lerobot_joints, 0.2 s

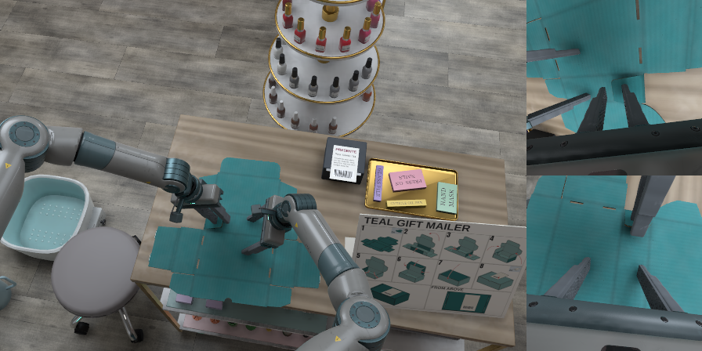R joints 71 32 -94 78 -73 60 -70, 633 -98 19, -14 48 -86, 96 28 0, 90. L joints 89 19 -119 89 -89 40 -94, 638 -5 41, 10 -34 -93, -26 90 -36, 30. Torso joints 756. Base. Camera 192 -352 1339, 42 20 -88, 40 -92 -1
{"right_j1.pos": 71.4, "right_j2.pos": 32.1, "right_j3.pos": -94.2, "right_j4.pos": 77.6, "right_j5.pos": -73.2, "right_j6.pos": 59.6, "right_j7.pos": -70.3, "right_grip.pos": 70, "left_j1.pos": 88.9, "left_j2.pos": 18.7, "left_j3.pos": -118.7, "left_j4.pos": 89.2, "left_j5.pos": -89.0, "left_j6.pos": 40.0, "left_j7.pos": -94.2, "left_grip.pos": 23, "t1.pos": 755.7, "forward.pos": 0.0, "left.pos": 0.0, "turn_left.pos": 0.0}

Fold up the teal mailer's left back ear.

{"right_j1.pos": 70.1, "right_j2.pos": 31.5, "right_j3.pos": -94.8, "right_j4.pos": 76.9, "right_j5.pos": -74.2, "right_j6.pos": 58.4, "right_j7.pos": -70.5, "right_grip.pos": 70, "left_j1.pos": 87.1, "left_j2.pos": 18.3, "left_j3.pos": -118.6, "left_j4.pos": 87.8, "left_j5.pos": -89.9, "left_j6.pos": 38.3, "left_j7.pos": -94.6, "left_grip.pos": 23, "t1.pos": 754.8, "forward.pos": 0.0, "left.pos": 0.1, "turn_left.pos": 0.0}
